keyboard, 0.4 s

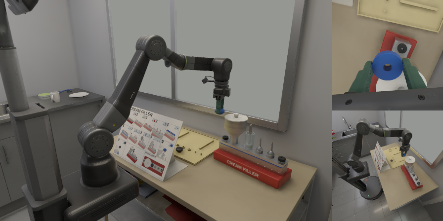R 266 374 1113, 0 100 0, 46 0 89, 48. Base. Camera 665, -1 32 95, 100 2 0

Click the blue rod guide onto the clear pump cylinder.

> d74 r48 s45 i1 e7 x10
